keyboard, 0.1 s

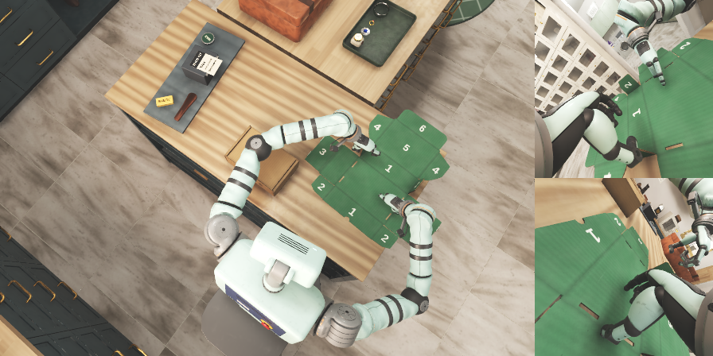R 396 1431 304, 10 99 10, -65 -1 76, 46, tips 13 0 103, 13 81 104, 5 37 62. L 308 1350 478, 16 99 -5, -92 17 35, 27, tips 13 -12 90, 13 -66 92, 5 -37 62. Base. Camera 1444, -4 96 28, 100 4 0

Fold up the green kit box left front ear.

L> a20 f6 s8 e1 x1
